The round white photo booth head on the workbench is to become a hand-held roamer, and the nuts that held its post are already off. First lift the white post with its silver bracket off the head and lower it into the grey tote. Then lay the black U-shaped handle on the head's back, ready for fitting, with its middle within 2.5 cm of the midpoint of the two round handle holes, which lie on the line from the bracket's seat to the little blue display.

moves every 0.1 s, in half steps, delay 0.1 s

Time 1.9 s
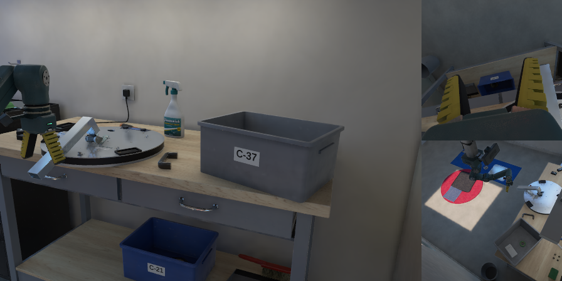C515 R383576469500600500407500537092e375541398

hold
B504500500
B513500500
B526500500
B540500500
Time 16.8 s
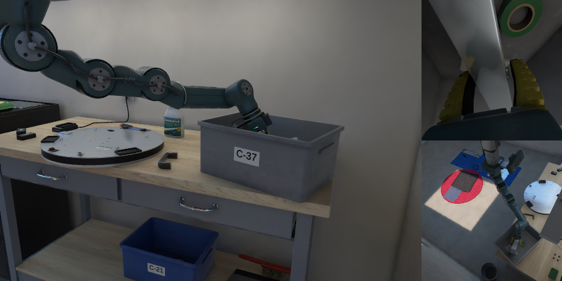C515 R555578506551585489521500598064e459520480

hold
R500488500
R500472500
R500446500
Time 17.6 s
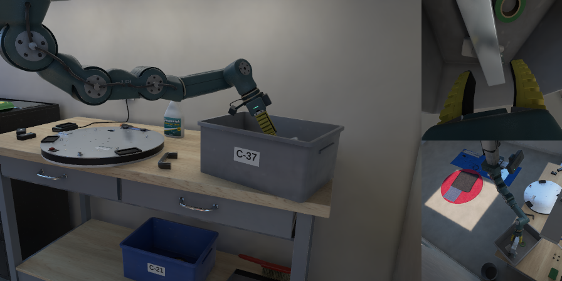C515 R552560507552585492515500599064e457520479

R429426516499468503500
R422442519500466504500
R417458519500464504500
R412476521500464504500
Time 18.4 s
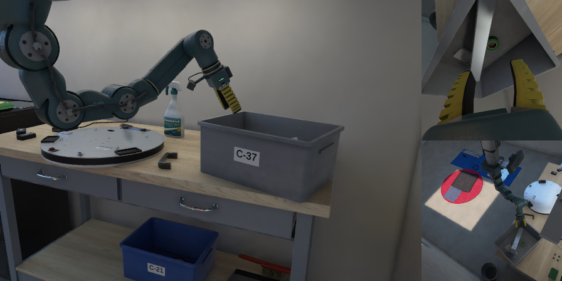C515 R514542515546587519462500593064e436535473

R404502524498464505500
R404504524498464505500
R403504522497464503500
R405502521497464503500
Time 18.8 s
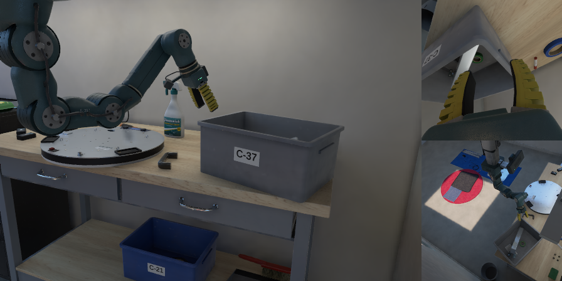C515 R494542520538588529439500580064e426540470

R406504523497464503500
R412512523500464504500
R419522518500464504500
R431536516497464503500
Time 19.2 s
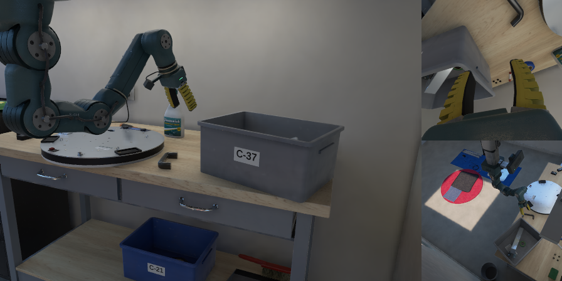C515 R475544524528589537421500561064e418544466

R441552514497464503500
R455566511497464503500
R466576507498464501500
R472584506498464501500
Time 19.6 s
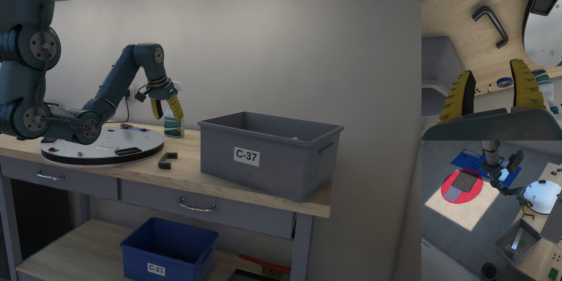C515 R465557527517590541407500538064e413550460

R474588506499466503500
R478582504499468503500
R482572503498472501500
R486552503498480501500
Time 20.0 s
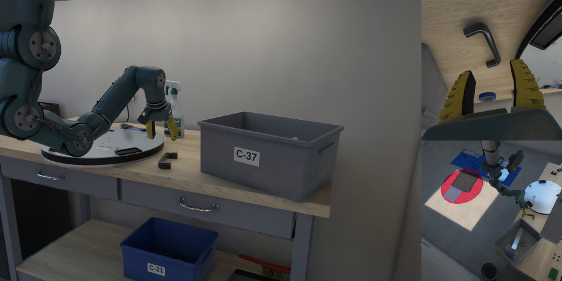C515 R460575528506590542401500515064e410556454

R490532502500488500500
R496512501500494500500
Re491468486
R500500500
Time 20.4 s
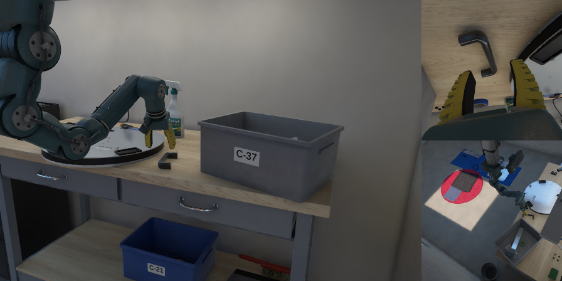C515 R459579528503591542400500509064e410556453

hold
R501500502502500499482
R502506506
R501518508
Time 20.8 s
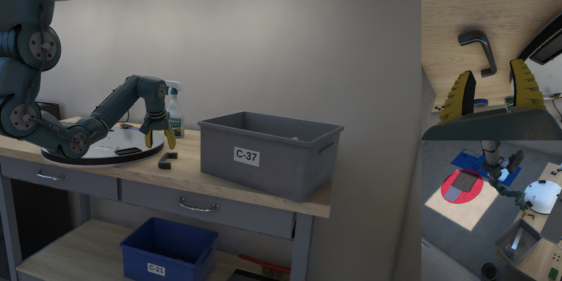C515 R459580528504590543400500509055e410556452

R501532513
R503544518
R503550520
R502548521
